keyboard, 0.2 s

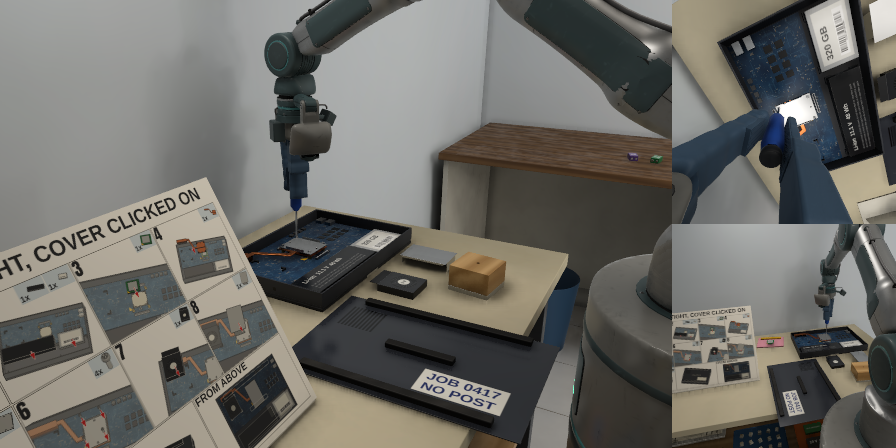R -74 348 1101, 0 100 -1, 33 -1 -94, 20. Base. Camera 471, 0 35 94, 100 1 0

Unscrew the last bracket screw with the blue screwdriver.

> d3 w3 q25 x20
